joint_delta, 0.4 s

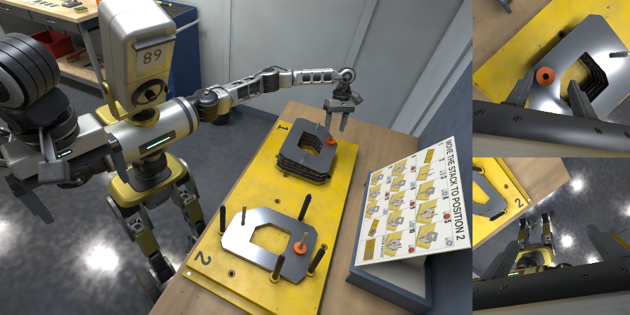R joints -12 147 50 81 146 -114 36, 332 -230 466, 0 0 -100, 0 -100 0, 110. L joints 82 89 -68 53 -77 97 -67, 341 652 154, 25 -25 -94, -56 -82 7, 55. Torso joints 422. Base. Camera 675 -241 814, -50 50 -70, 68 73 4

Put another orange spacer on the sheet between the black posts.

R500500500500500500500500 L480496487493510476490500 B500500500
